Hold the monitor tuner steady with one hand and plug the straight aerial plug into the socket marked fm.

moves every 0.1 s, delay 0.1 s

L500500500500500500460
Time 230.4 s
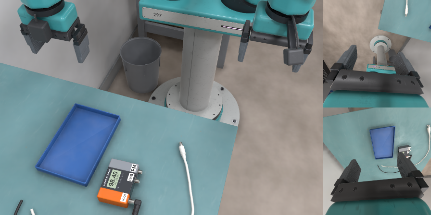C553 R446618377500600500596500473094 L553612366500600500404500526094

R501501499500495500500 L496504498499499500460
R502503496501487500500 L490509496498497501460
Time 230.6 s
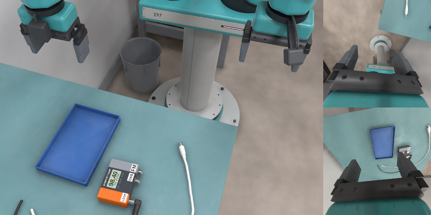C553 R446618377500600500597500476094 L553613366500600499403500526081

R504505492501475500500 L480518493497494501460
R506508488501462500500 L472526489496492501462
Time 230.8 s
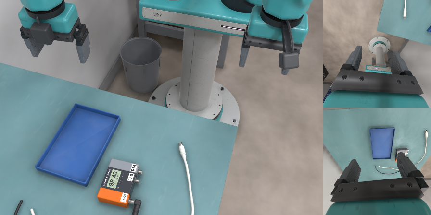C553 R447619376500600501600500493094 L549616364499600497402500522063

R507511485502455500500 L467532487495491501500
R509512483502453501500 L466535486494490501500
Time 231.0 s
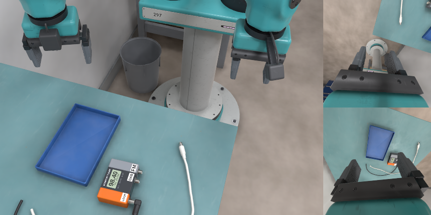C553 R448621372499600502596500526094 L542623361499600494401500515045

R509512483502452501500 L466536486494490501500
R508512484501454501500 L468535487494490501500
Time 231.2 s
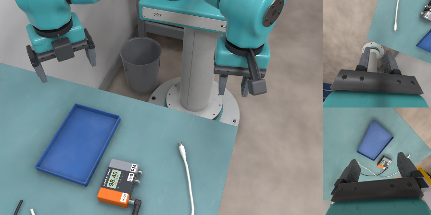C553 R450623370498600503586500552094 L536629359499600490400500509034

R508512483501453502500 L469537487494490500500
R509511483501453502500 L471538488494490500500
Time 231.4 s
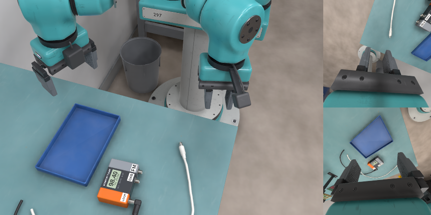C553 R452626365495600503555500584094 L527639356500599485400500500034

R509512482500453502500 L472540488494490500500
R508512482500452502500 L474541489494491500500
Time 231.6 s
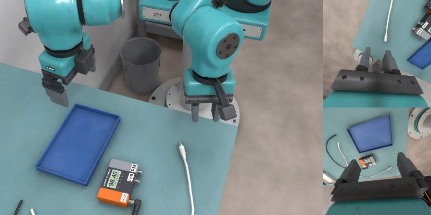C553 R454629361493600502523500597094 L521648353502598481400500492034

R508511483500452502500 L478543491494492500500
R507510485499454502500 L484541493495493500500
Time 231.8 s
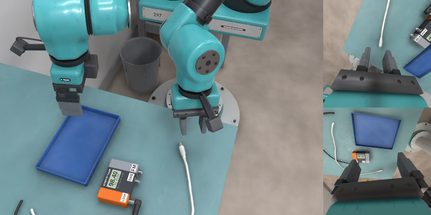C553 R456631357492600499487500599094 L516657351504597477401500486034

R505508488499460502500 L489535496497495500500
R504505492499472501500 L495524498
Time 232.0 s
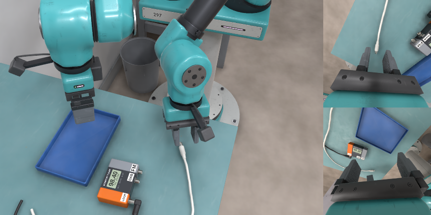C553 R457633355491600496456500590094 L514665350505597475402500482034

R502502496499483501500 L499513499499499500500
hold
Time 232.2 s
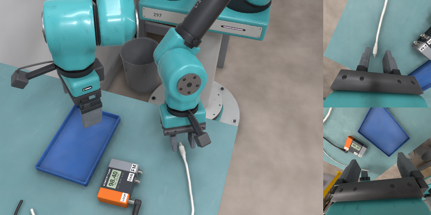C553 R457634354491599494444500583094 L513668350505597475402500481034

R500499500 L500501500
hold
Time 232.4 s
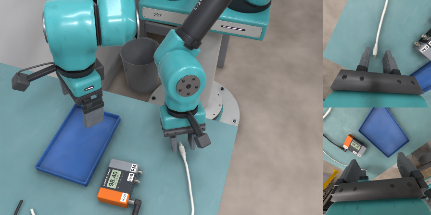C553 R457634354491599494443500582094 L513668350505597474402500481034

hold
L501504499
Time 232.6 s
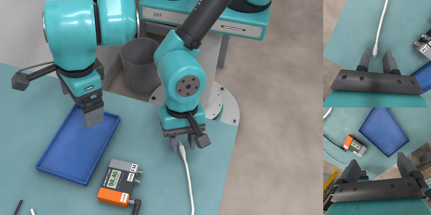C553 R457634353491599494444500583094 L513668350505597474402500481034

L502510498500499500500
L502516498
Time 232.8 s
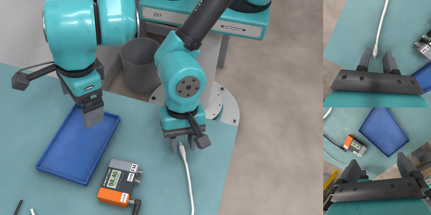C553 R457634353491599494444500583094 L514670349505597474402500480034

L501518499
L500515500
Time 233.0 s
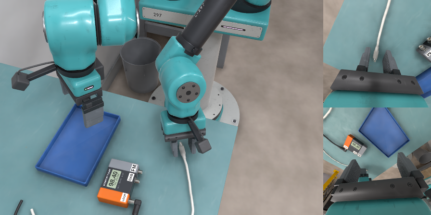C553 R457634353491599494444500583094 L514673349505597474402500480034

L500510501
L501505501
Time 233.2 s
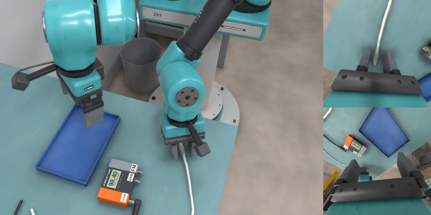C553 R457634354491599494444500583094 L514677349505597474402500480034

hold
L500500499
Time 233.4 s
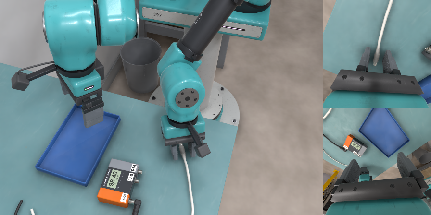C553 R457634354491599494444500583094 L514677349505597474402500480034

hold
L500500500500500500466
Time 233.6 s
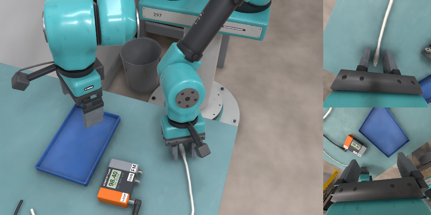C553 R457634354491599494444500583094 L514677349505597474402500480034

hold
hold
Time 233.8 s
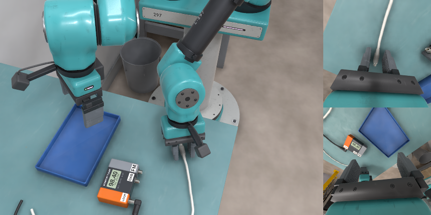C553 R457634354491599494444500583094 L514677349505597474402500480021

hold
hold
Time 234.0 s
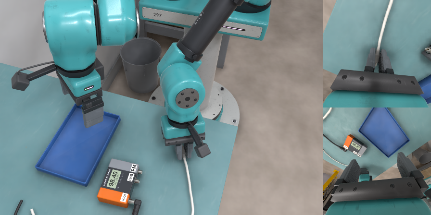C553 R457634354491599494444500583094 L514677349505597474402500480012

hold
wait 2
R500500500500500500496 L500490500
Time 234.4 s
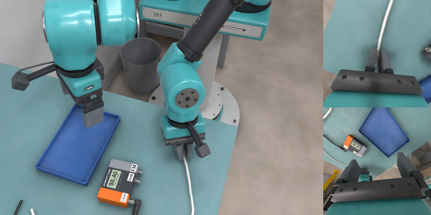C553 R457634354491599494444500583094 L514677349505597474402500480012

L500478498
L500465495500499502500
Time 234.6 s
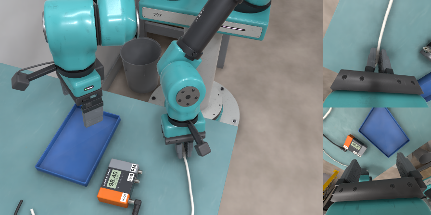C553 R457634354491599494444500583090 L514672349505596474402500480012

R501502498500499500500 L500458491500497504500
R506507489499493501500 L499455484498493508500
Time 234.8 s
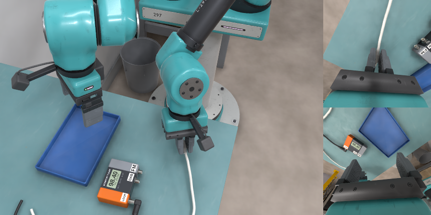C553 R457634353491599494443500582090 L514663347503597474402497478012

R512514477498486502500 L500458476497490513500
R519522467497480503500 L503466466496488516500
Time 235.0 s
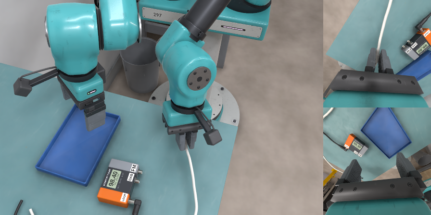C553 R460637348490599492435500576090 L514654342496596472405487471012

R521528462496477504500 L506476460495487516500
R522533462496475504500 L510491456494488515500
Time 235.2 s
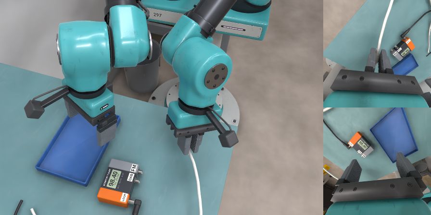C553 R464643340490599487423500564090 L515648333487594468411475463012

R521536465495475503500 L515505457492488515500
R519541470495475502500 L519519462491487515500
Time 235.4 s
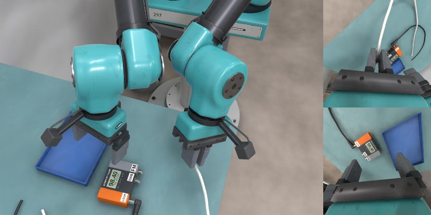C553 R469651332490598482412500548090 L518649324480590462418463456012

R516541476495477502500 L520525471491488513500
R510532486496485501500 L515522483492491510500
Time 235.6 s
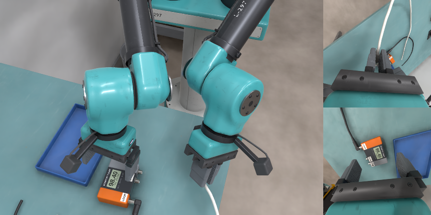C553 R473659327492597478405500532090 L523654317475585454426453452012

R505520494498493500500 L509514493494494507500
R501512498499497500500 L504508499496496505500
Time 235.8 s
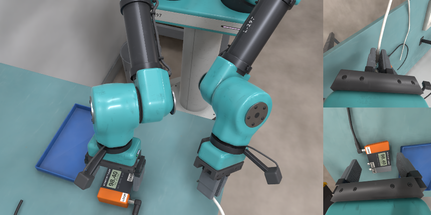C553 R474664326494597476403500526090 L525657315474582449432447450012

R501509499499498500500 L503506500498498504500
L500503501
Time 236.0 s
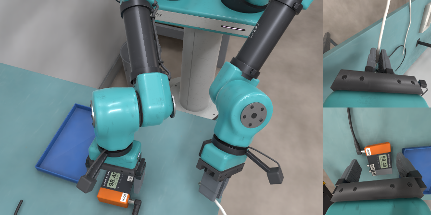C553 R474666325494597475403500524090 L525659315472580446434444450012

hold
hold
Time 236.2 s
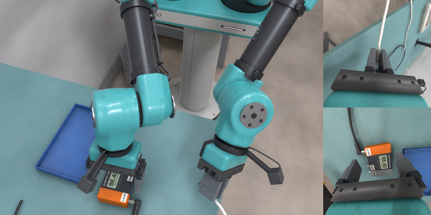C553 R474666325494597475403500524090 L525659315472580447435443450012

R498506501 L500500500
R497513501
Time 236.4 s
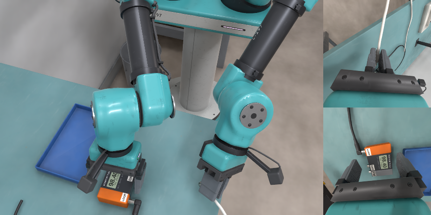C553 R474667325494597475403500524090 L525659315472580447434443450012

R497517501
R499516500
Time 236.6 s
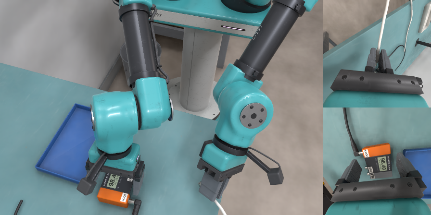C553 R473670326494597475403500524090 L525659315472580447434443450012

R500513500
R500508500
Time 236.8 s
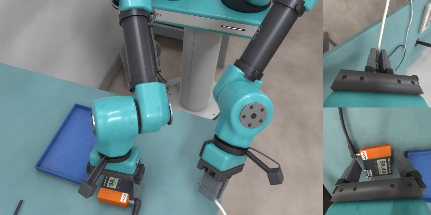C553 R473674326494597475403500524090 L525659315472580447434443450012

hold
R500501500
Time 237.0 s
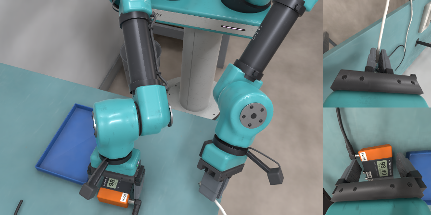C553 R473675326494597475403500524090 L525659315472580447434443450012

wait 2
R500500500500500500460
R500500500500500500460
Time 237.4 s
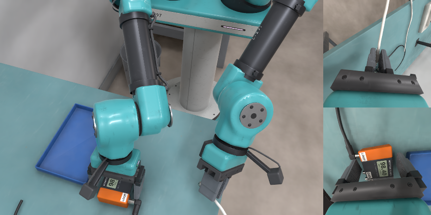C553 R473675326494597475403500524090 L525659315472580447434443450012

R500500500500500500460
R500500500500500500460
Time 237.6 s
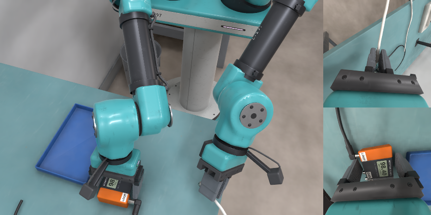C553 R473675326494597475403500524075 L525659315472580447434443450012

R500500500500500500460
R500500500500500500490
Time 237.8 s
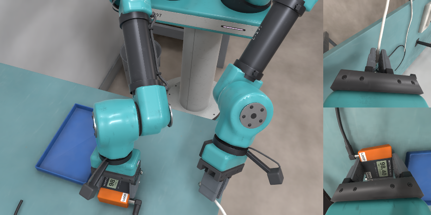C553 R473675326494597475403500524070 L525659315472580447434443450012

R500500500500500500490
R500500500500500500490
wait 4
R500499500
R500497500
R499494500
